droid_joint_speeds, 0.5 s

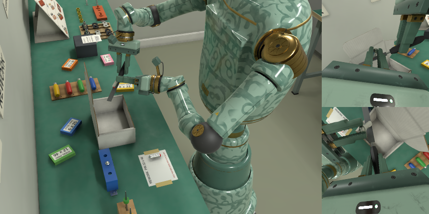R joints 47 40 -42 119 107 -122 -139, 428 -162 244, 16 27 -95, 86 -52 0, 18. L joints 55 17 -95 110 -17 -76 -99, 451 -90 258, 85 -52 -5, -47 -72 -51, 13. Torso joints 431. Base. Camera 616 898 984, -24 -72 -65, -96 29 3

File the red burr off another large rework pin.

[0.06, -0.11, -0.07, -0.09, -0.06, 0.00, 0.02, 1.00, -0.26, 0.07, 0.33, 0.02, -0.11, 0.29, 0.68, 1.00, 0.000, 0.000, 0.000, 0.000]
